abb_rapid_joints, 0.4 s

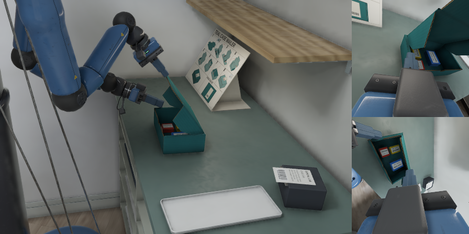R joints -48 7 118 -30 -98 -50, 462 48 261, 63 -4 -78, 78 -5 63, 0. L joints 5 -21 94 82 -26 -78, 475 154 88, 88 -36 -31, -31 -93 21, 0. Torso joints 832. Base. Camera 159 -1195 735, 24 86 -45, 97 -25 5
T_ROB_R: MoveAbsJ [-48.0,7.5,117.9,-29.5,-97.5,-49.9], vmax, fine, tool0;
T_ROB_R: g_MoveTo 0.0;
T_ROB_L: MoveAbsJ [5.1,-20.6,94.1,82.2,-26.1,-77.9], vmax, fine, tool0;
T_ROB_L: g_MoveTo 0.0;
Set_torso [831.7];
Set_base [0.0,0.0,0.0];

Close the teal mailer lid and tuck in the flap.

T_ROB_R: MoveAbsJ [-47.7,5.9,116.0,-29.1,-94.5,-48.4], vmax, fine, tool0;
T_ROB_L: MoveAbsJ [4.6,-20.0,93.0,79.8,-26.1,-75.7], vmax, fine, tool0;
Set_base [0.0,0.1,0.0];
